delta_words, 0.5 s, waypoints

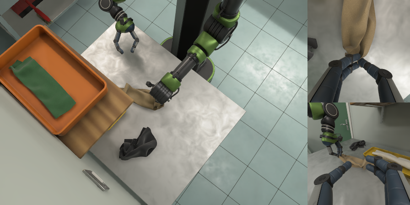R -133 1153 602, 8 26 -96, -100 0 -8, 33, tips 0 -26 145, 12 24 146, -12 24 146. L 33 1259 395, -8 99 -8, 37 10 92, 0, tips 0 7 146, 12 -4 147, -12 -4 147. Base. Camera 2141, 0 96 28, 100 0 0

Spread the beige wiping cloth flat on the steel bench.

R right 0 close 1t500500500i500500500m500500500 L left 10 up 55 away 6 tipaway 1 ccw 21 tipleft 5t500474484i500521488m500522488
